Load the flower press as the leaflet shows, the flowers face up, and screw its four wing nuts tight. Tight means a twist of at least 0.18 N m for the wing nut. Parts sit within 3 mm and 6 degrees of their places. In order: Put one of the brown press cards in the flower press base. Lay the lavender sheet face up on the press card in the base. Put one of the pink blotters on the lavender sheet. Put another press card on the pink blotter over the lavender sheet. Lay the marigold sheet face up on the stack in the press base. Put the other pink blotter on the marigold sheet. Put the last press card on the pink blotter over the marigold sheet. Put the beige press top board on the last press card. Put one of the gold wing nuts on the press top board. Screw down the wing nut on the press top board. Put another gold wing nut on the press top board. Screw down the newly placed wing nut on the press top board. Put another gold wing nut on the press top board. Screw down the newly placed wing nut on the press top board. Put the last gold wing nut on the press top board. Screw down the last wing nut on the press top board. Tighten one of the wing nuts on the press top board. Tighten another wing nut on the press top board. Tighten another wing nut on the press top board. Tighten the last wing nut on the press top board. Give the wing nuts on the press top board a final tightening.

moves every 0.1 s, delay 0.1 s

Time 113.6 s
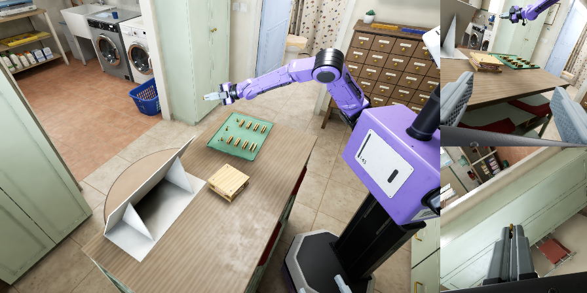C542 R481651496410537524527589462003e588586442 L564677307472494596595487527094e649634262

R528546449513484467500
R530544447513480467500
R533542447512477468500e512492574
R536538448512474468500e505503575
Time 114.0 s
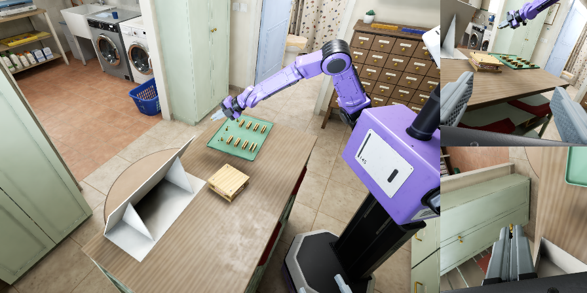C542 R492670476430570518569572487003e595579457 L564677307472494596595487527094e649634262

R540535449512470468500e499512564
R543533449512467467500
R546529451511464467500
R547526455511462467500
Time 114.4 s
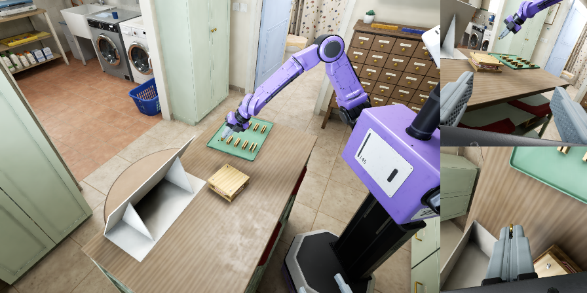C542 R504681461452587510587545519003e595582472 L564677308472494596595487527094e649634262

R546521459510460469500
R542518462509458471500
R534514461507455475500
R524512459504453480500
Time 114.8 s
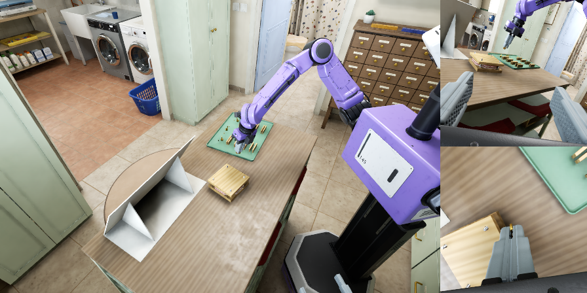C542 R519688446483598508577508563003e589589478 L564677307472494596595487527094e649634262

R511511455500451486500
R501511454497451492500
R496509460495455496500
R496507471495460498500
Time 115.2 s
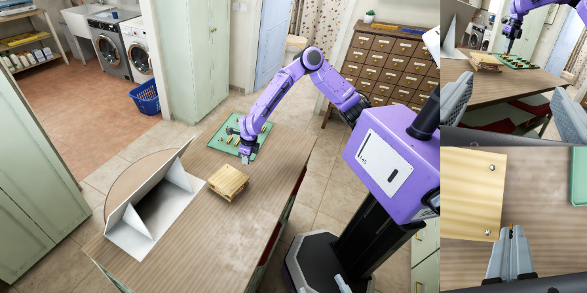C542 R525692431499600506530494595003e581597476 L564677307472494596595487527094e649634262

R498504482495470499500
R499503491497479500500
R500501496498489500500
R500500499499495500500
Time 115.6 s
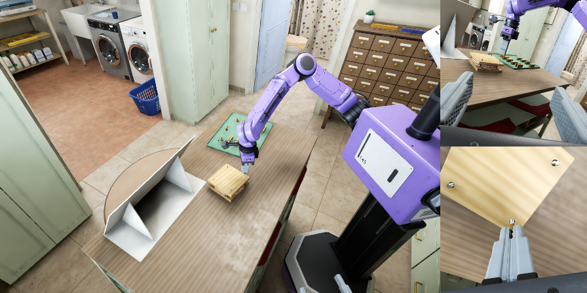C542 R524694422500600500488500599003e577602476 L564677307472494596595487527094e649634262

hold
R500500500
hold
R500501500500499500500
R500503500500496500500
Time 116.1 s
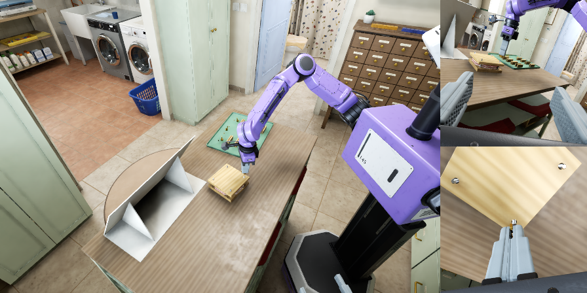C542 R524694422500600500485500599003e577603477 L564677307472494596595487527094e649634262

R500506500500492500500
R500508500500490500500
R500509501500489500500
R500508501500489500500
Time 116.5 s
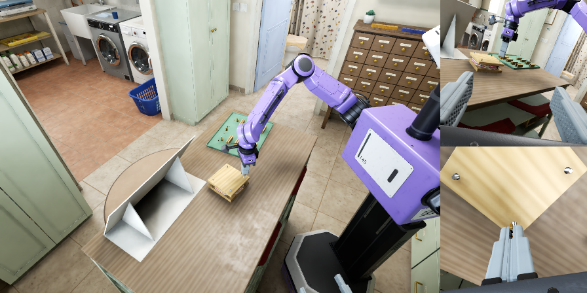C542 R524696422500600500476500597003e576604477 L564677307472494596595487527094e649634262

R500508501500490500500
R500508500500493501500
R500507500
R501506500e498506502
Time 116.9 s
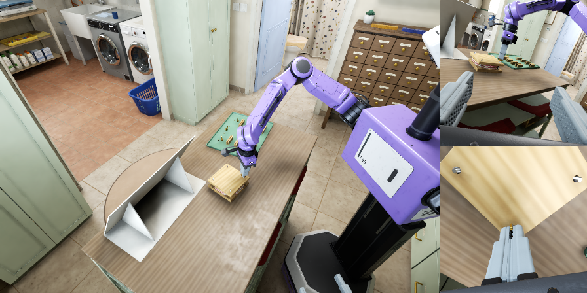C542 R524700422499600500466500594003e575606477 L564677307472494596595487527094e649634262

R501506500500503500500e498505501
R501504500500522500500
R500503500499543500500
R500503500499560500500
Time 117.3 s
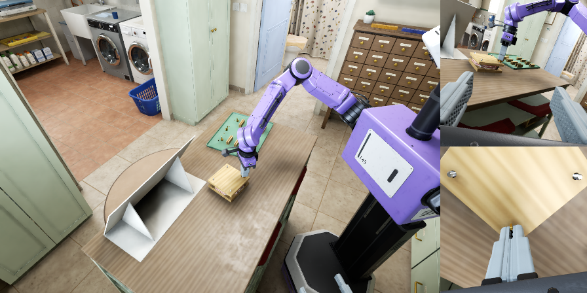C542 R524700422499600500478500598003e575607477 L564677307472494596595487527094e649634262

R500503500500565499500
R500503500500566499500
R501503500500566499500
R501503500500567500500
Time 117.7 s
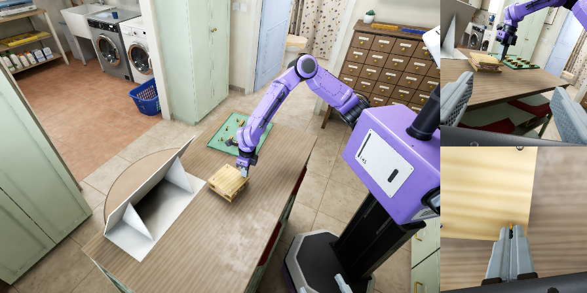C542 R524701422499600500551501586003e576601471 L565677307472494596595487527094e649634262

R501502500500567500500
R501502500500567499500e505487474
R500502500499566499500
R500502500499566499500
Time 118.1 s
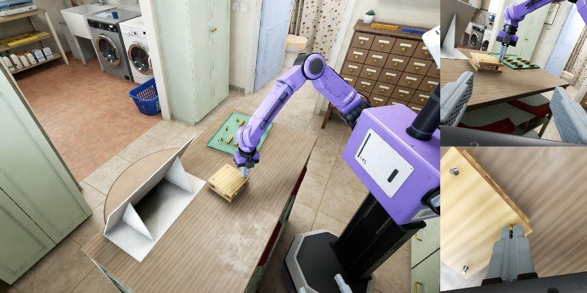C542 R524701422499600500597501523003e579595461 L564677307472494596595487527094e649634262

R500502500499566500500
R500502500500567500500
R500502500500567500500
R500502500500567500500
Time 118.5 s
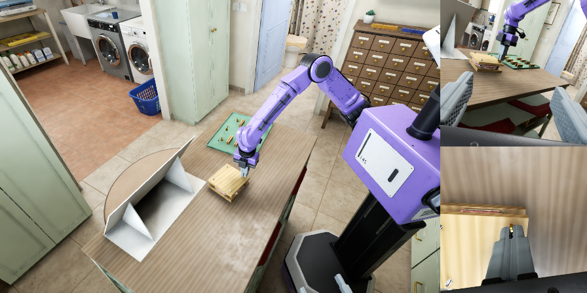C542 R524701422500600500585500447003e581591452 L564677307472494596595487527094e649633263

R500502500500566500500
R500502500500566500500
R500502500500566500500
R500502500500567500500
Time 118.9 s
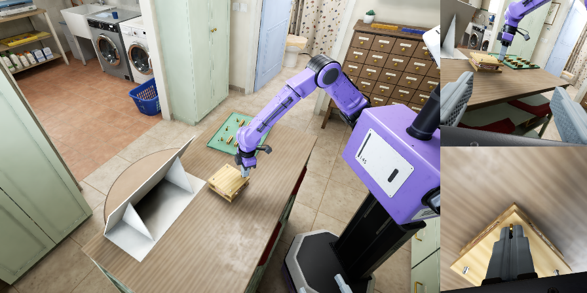C542 R524701422500600500522500402003e584590442 L564677307472494596595487527094e649633263

R500502500500567500500
R500502500500567500500
R499502500500566500500e505504482
R499502500500566500500e503503491
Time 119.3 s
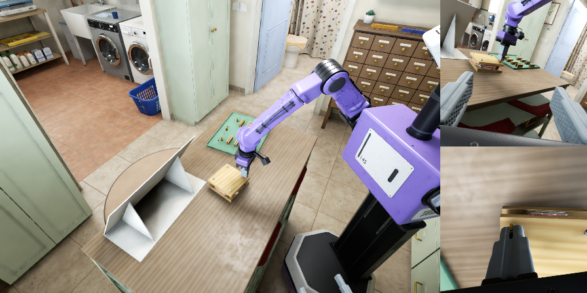C542 R524701422500600500445500416003e587590432 L564677307472494596595487527094e649633263

R499502500500566500500e500501499
R499501500499567500500e500500500
R499501500499563500540e500500500
R500501500500545500500
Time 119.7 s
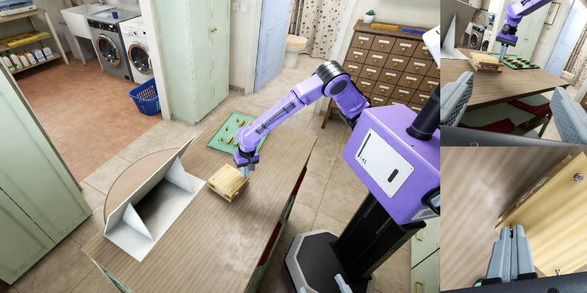C542 R524701422500600500402500480007e587591430 L564677307472494596595487527094e649634262

R500501500500523500500
Re500499501
R500500500500497501500
R500500501500476500500
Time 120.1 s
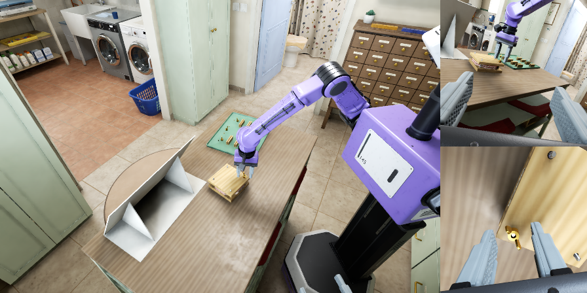C542 R524701422500600500401500510043e587591429 L564677307472494596595487527094e649634262

R500500501500454500500
R500500501500437500500
R500500500500432500500
R500500500500431500500
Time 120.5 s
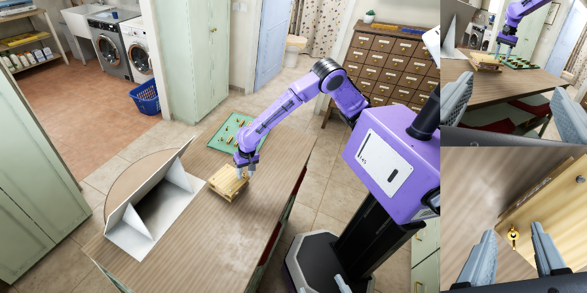C542 R524701422500600500409500458043e586590435 L564677307472494596595487527094e649634262

R500500500500431500500
R500500500500431500500
R501500500500432500500e491504532
R501500500501432500500
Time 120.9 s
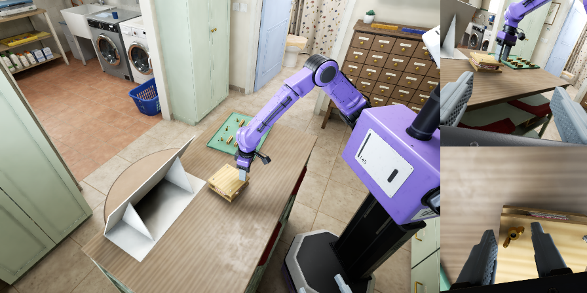C542 R524701422500600500471500404043e583590445 L564677307472494596595487527094e649634262

R500500501500432500500
R500500501500431500500
R500500500500431500500
R500500500500431501500e492514532
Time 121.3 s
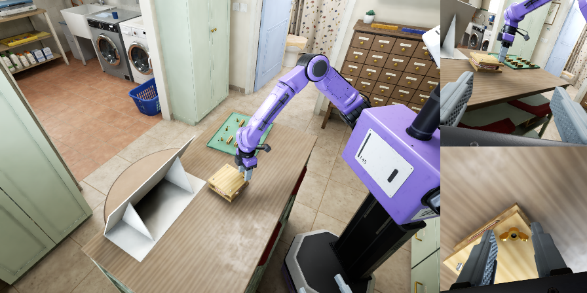C542 R524701422500600500560500420043e579594458 L564677307472494596595487527094e649634262

R500500500500431501500
R500500500500432500500
R500500500501431500500
R500500500501432500500
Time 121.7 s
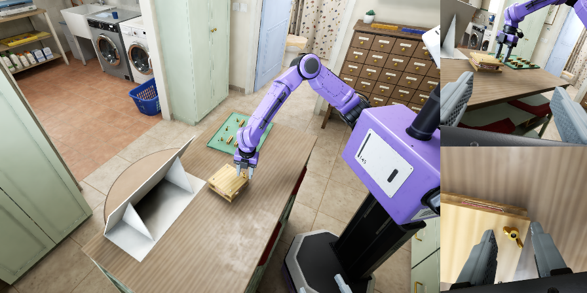C542 R524701422500600500600500491043e577599468 L564677307472494596595487527094e649634262

R500500500500431500500e494521525
R500500500500431500500
R500500501500431500500
R500500500500432501500
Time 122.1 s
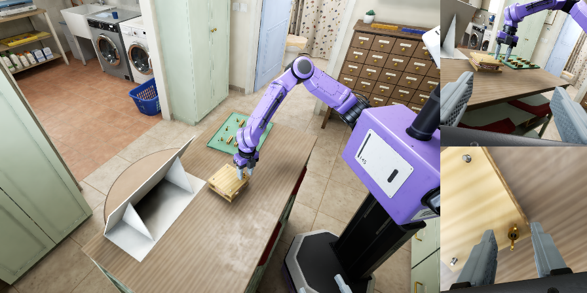C542 R524701422500600500573500568043e575606476 L564677307472494596595487527094e649634262

R500500500500432500500e496521518
R500501500500431500500
R500501500500431500500
R500501500500431500500
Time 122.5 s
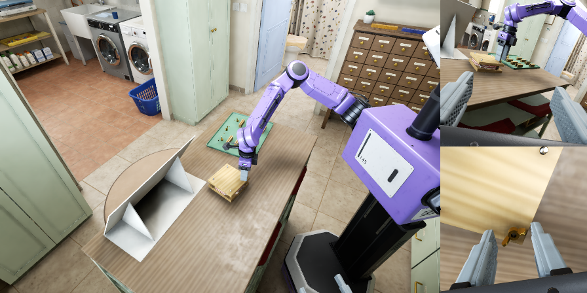C542 R524701422500600500498500600043e573613482 L564677307472494596595487527094e649633262

R501500500500431500500e498519511
R501500500500431500500
R500500500500434500500
R500500500500447500500
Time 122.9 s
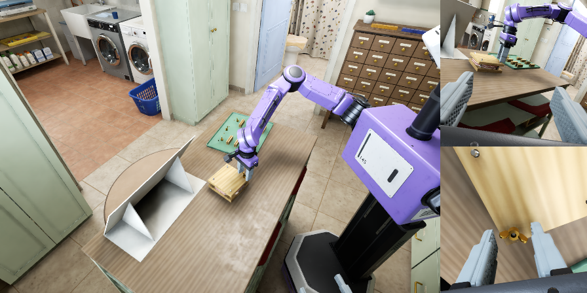C542 R524701422500600500425500566043e573619485 L564677307472494596595487527094e649634262

R500500500500462500500
R500500500500474500500
R500500500500478500500e499509503
R501500498500478500500e499527510
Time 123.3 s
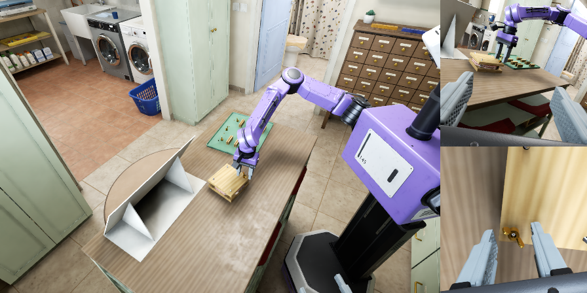C542 R524701422500600500406500534043e573621486 L564677307472494596595487527094e649634262

R502501498500478500500e499555516
R500500501500484500500e500554514
hold
hold
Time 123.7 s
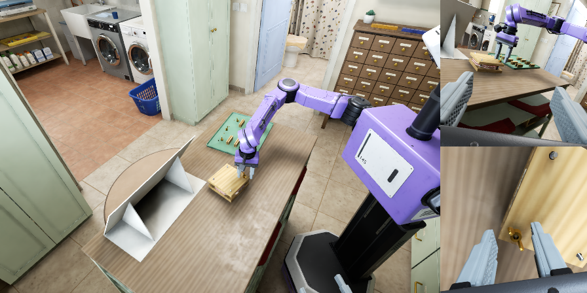C542 R524701422500600500401500511043e572637491 L564677308472494596595487527094e649634262

hold
hold
hold
hold
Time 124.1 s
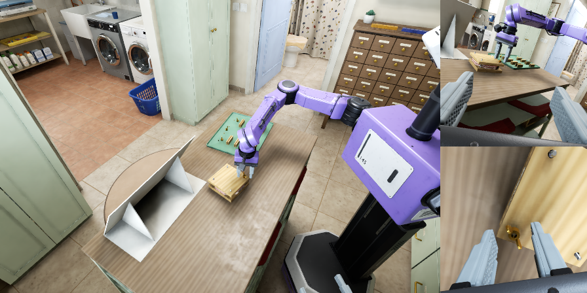C542 R524701422500600500401500511043e572638491 L564677307472494596595487527094e649634262

R500500500500500500460
R500500500500500500460
R500500500500500500472
hold
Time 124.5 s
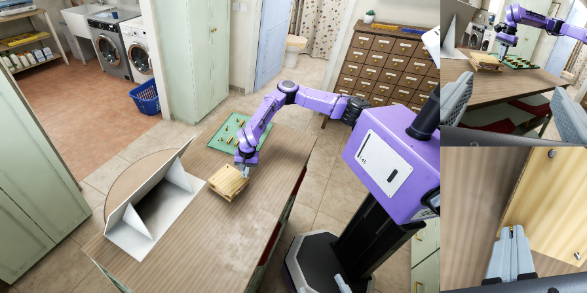C542 R524701422500600500401500511003e572637491 L564677307472494596595487527094e649634262

R500500500500507500500
R500500500500527500500e500498500
R500500500500549500500
R500500500500564500500
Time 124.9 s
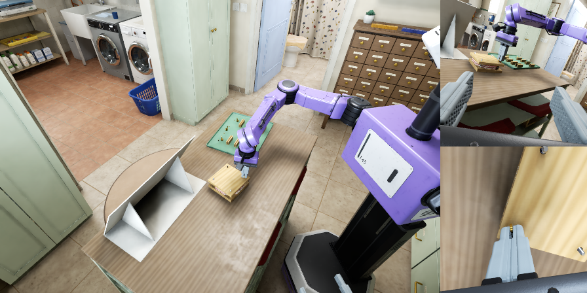C542 R524701422500600500404500528003e572637490 L564677307472494596595487527094e649634262

R500500500500569500500e501488500
R500500500500569501500
R500500500500569501500
R500500500500569500500e500487497
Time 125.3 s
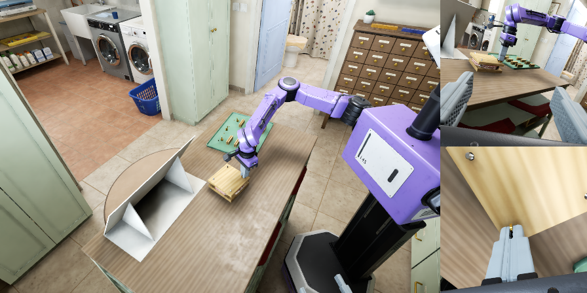C542 R524701422500600500455500589003e572633490 L564677307472494596595487527094e649633263

R500500500499569500500
R500500500500569500500e501489498
R500500500500569500500
R500500500500570500500e501487497
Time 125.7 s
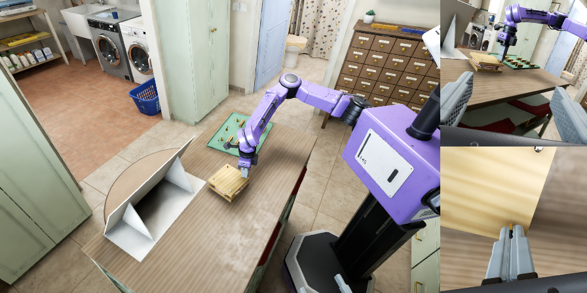C542 R524701422500600500545500589003e572628489 L564677307472494596595487527094e649634262

R500500501500569500500
R500500501500569500500
R500500501500569500500e501485494
R500500500500569500500
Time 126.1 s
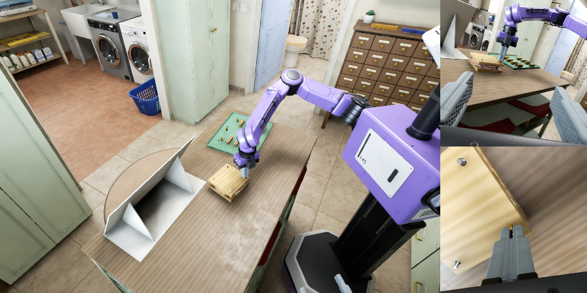C542 R524701422500600500596500526003e573622487 L564677307472494596595487527094e649634263

R500500500500569500500e501486493
R500500500500569500500
R500500500500569500500e501484491
R500500500499570500500
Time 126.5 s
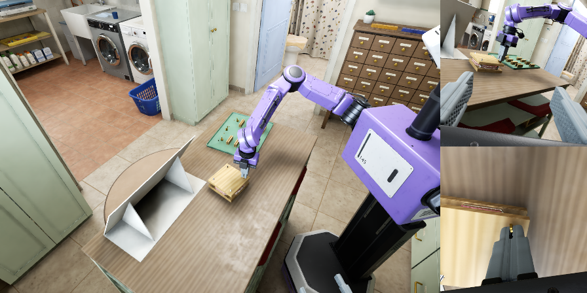C542 R524701422500600500584501446003e573616484 L564677307472494596595487527094e649634262

R500500500499569500500
R500500500499569500500e503482488
R500500500500569500500
R500500500500569500500e503483486
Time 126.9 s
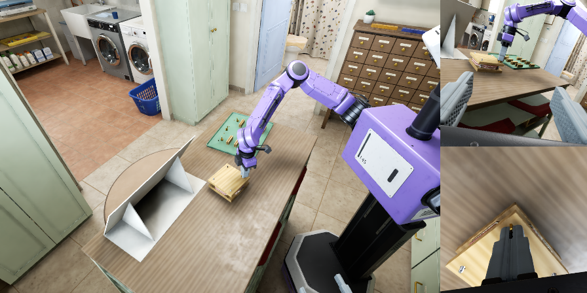C542 R524701422500600500526500404003e574611481 L564677307472494596595487527094e649633263

R500500500500569500500
R500500500500569500500e504481483
R500500500500569500500
R500500500500569500500
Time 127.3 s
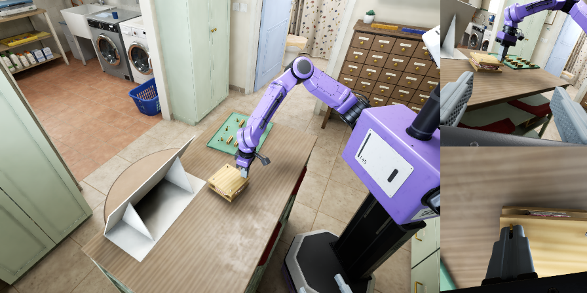C542 R524701422500600500446500416003e575605475 L564677307472494596595487527094e649634262

R500500500500569500500e506481476
R500500500500569500500
R499500500500562500540
R499500500500541501500
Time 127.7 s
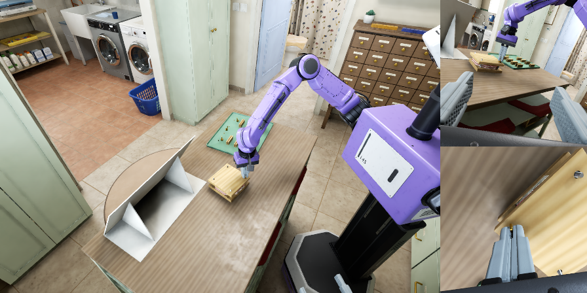C542 R524701422500600500400500493007e577597464 L564677307472494596595487527094e649633262

R499500500500519501500
hold
R500499501500494500500e499503507
R500500501500472500500
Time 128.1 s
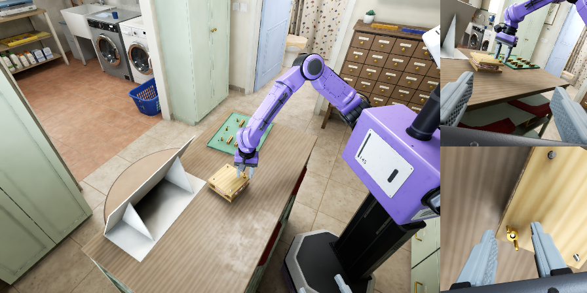C542 R524702422500600500401500510043e578595462 L564677307472494596595487527094e649633262

R500500500500450500500
R500500500500435500500e493517526
R501500500501431500500
R500500501501431500500e494521526
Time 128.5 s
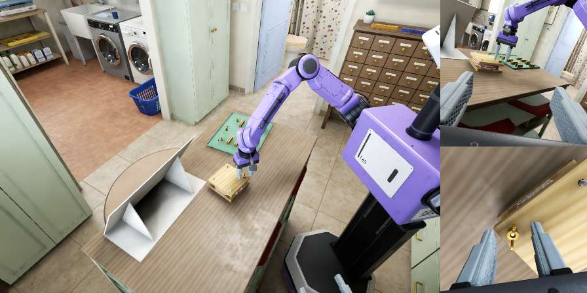C542 R524701422500600500411500454043e577599468 L564677307472494596595487527094e649634263

R500501501501431500500
R500500500500431500500e495523523
R500500500500431500500
R501500500500431500500e496521518
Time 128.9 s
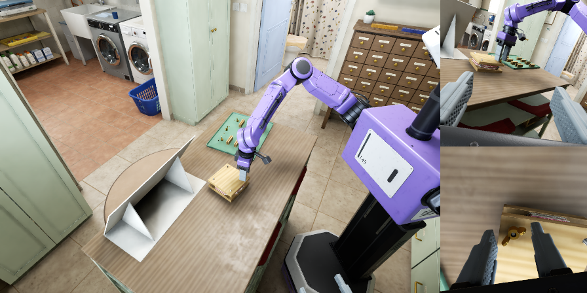C542 R524701422499600500485500401043e574608478 L564677307472494596595487527094e649634262

R500501500501432500500
R500500500501432500500e497521514
R500500500500431500500
R500500500500431500500
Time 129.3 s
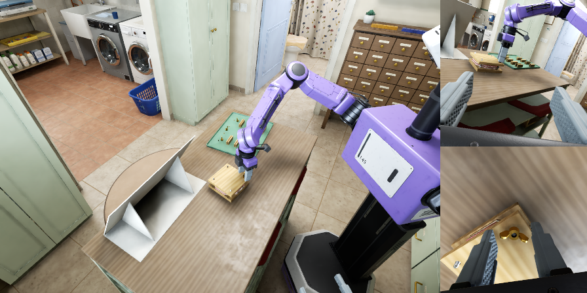C542 R524701422499600500555500416043e573613481 L564677307472494596595487527094e649634262

R500500500500431500500e498518510
R500500500501431500500
R500500500501431500500
R500500500500431500500e499517508
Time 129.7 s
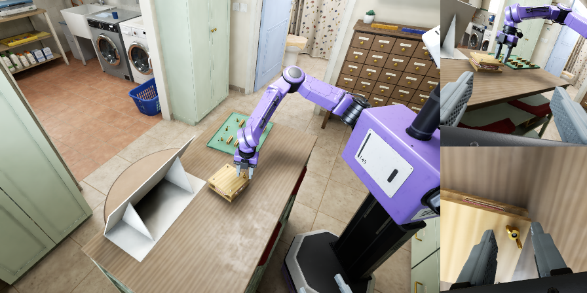C542 R524701422500600500600500495043e573620486 L564677307472494596595487527094e649634262

R500500500500431500500
R501500500500431500500
R500500501500431501500e499516505
R501500500500431500500
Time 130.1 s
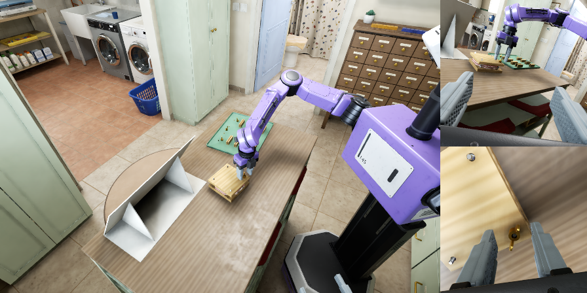C542 R524701422500600500577500563043e572625488 L564677307472494596595487527094e649633262

R500501500500431500500
R500500500500431500500e500514504
R500500500500431500500
R500500500500431500500
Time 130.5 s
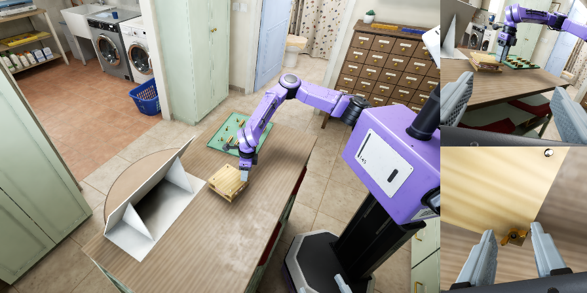C542 R524701422500600500505500600043e572629489 L564677307472494596595487527094e649634262

R500500500500431501500e500514503
R500500500500431501500
R500500500500432500500
R500500500500431500500e501513503
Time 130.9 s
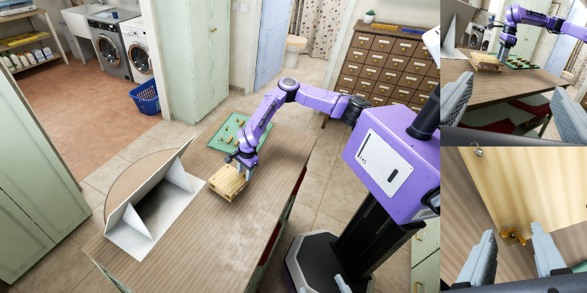C542 R524701422500600500422500563043e572635490 L564677307472494596595487527094e649634262

R500500500500438500500
R501501500500459500500
R500500500500481500500
hold
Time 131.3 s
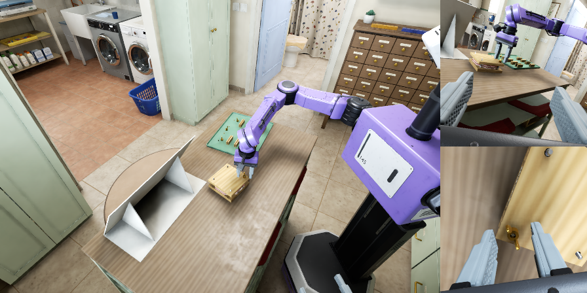C542 R524701422500600500401500512043e572638491 L564677307472494596595487527094e649634262

hold
hold
R500500500500500500460
R501500500500500500460
R501500500500500500460
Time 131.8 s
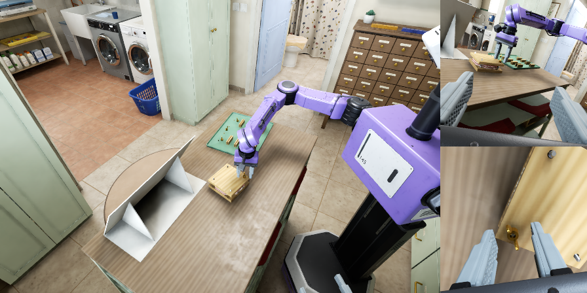C542 R524701422500600500401500511041e572638491 L564677307472494596595487527094e649634262

hold
R500500501500507500500
R500500501500528500500
R500500501500550500500e499493498
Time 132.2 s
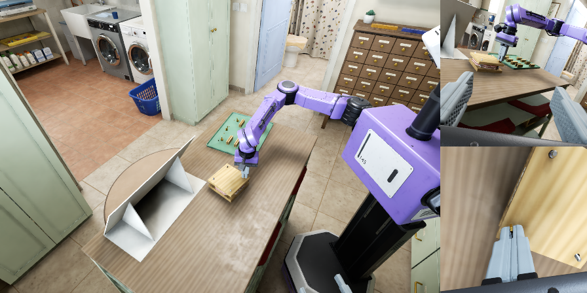C542 R524701422500600500401500512003e572638491 L564677307472494596595487527094e649634262

R500500500500564500500
R500500500500568500500
R500500500500569500500e500487498
R500500500500569500500
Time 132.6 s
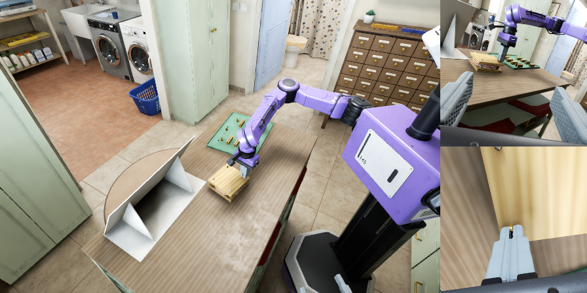C542 R524701422500600500429500571003e572635490 L564677307472494596595487527094e649634262

R500500500500569500500e500490498
R500500500500569500500
R500500500500569500500
R500500500500569500500e500487496
